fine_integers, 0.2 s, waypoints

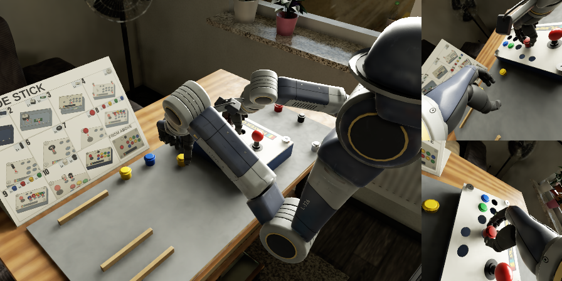R 487 -35 84, 0 0 -100, 92 -39 0, 22, tips 15 27 124, 23 64 125, 6 65 125, -10 43 56, -22 42 51. L 453 192 162, 0 0 -100, -87 49 0, 45, tips 15 -17 125, 24 -77 125, 6 -77 125, -10 -40 66, -22 -39 59. Base. Camera -35 630 715, 53 -58 -62, -73 -68 2
48664,-3546,8384,-26228,-17285,-2,2246,1470,2699,12401,2326,6436,12509,593,6453,12505,-988,4299,5610,-2184,4174,5061,45273,19210,16179,15800,-27092,-10,4497,1532,-1681,12472,2353,-7691,12515,645,-7663,12545,-971,-3995,6575,-2169,-3918,5912,0,0,0

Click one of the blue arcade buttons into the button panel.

48582,-3516,7942,-26299,-17228,48,766,1618,3746,12122,2297,5975,12396,643,6137,12367,-998,4322,5603,-2136,4127,5140,45272,19211,16173,15800,-27089,-6,4478,1540,-1689,12473,2325,-7677,12547,642,-7673,12544,-980,-4015,6496,-2125,-3919,5871,-8,-22,-10
